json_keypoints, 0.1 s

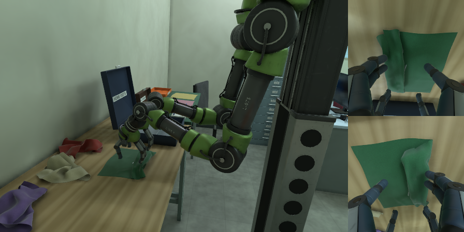R 534 -66 885, 0 11 -99, -100 -1 0, 78, tips 0 -48 145, 12 47 146, -12 46 147. L 530 53 887, 0 -11 -99, 100 0 0, 77, tips 0 48 145, 12 -47 147, -12 -47 147. Base. Camera 219 847 1356, 15 -94 -31, -98 -18 5
{"right": {"points": [533.9, -78.6, 1004.5, 582.8, -65.4, 885.3, 485.3, -65.9, 885.1], "thumb": [0.0, -47.7, 145.4], "index": [11.5, 47.5, 146.4], "middle": [-11.5, 46.5, 146.9]}, "left": {"points": [529.7, 66.0, 1006.0, 578.9, 53.5, 886.8, 481.5, 53.2, 886.5], "thumb": [0.0, 47.7, 145.2], "index": [11.5, -46.6, 146.9], "middle": [-11.5, -47.0, 146.6]}, "base": [0.0, 0.0, 0.000]}

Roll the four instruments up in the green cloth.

{"right": {"points": [571.1, -82.5, 1009.8, 619.7, -72.5, 890.1, 521.7, -73.0, 890.4], "thumb": [0.0, -48.6, 145.2], "index": [11.5, 47.4, 146.5], "middle": [-11.5, 46.8, 146.9]}, "left": {"points": [569.8, 68.0, 1011.3, 619.4, 58.6, 892.0, 521.7, 58.3, 891.4], "thumb": [0.0, 47.9, 145.2], "index": [11.5, -47.0, 146.9], "middle": [-11.5, -47.4, 146.5]}, "base": [-0.1, -0.1, 0.000]}
